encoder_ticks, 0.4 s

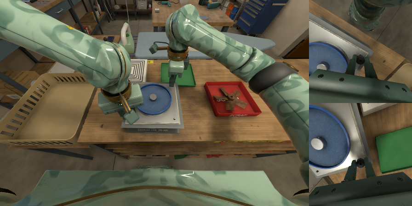R joints 85 21 -68 97 132 -139 -140, 490 -77 116, 0 0 -100, 100 -9 0, 23. L joints 133 25 -117 134 125 -72 135, 326 91 115, 0 0 -100, -30 95 0, 23. Torso joints 284. Base. Camera 159 0 446, 55 0 -84, 0 -100 0
3019,2285,1280,3150,3545,464,457,23,3563,2332,712,3575,3475,1225,3589,23,284,0,0,2048

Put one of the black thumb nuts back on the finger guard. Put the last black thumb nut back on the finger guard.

3016,2285,1281,3147,3541,464,454,0,3559,2328,710,3571,3470,1227,3590,0,284,0,0,2048
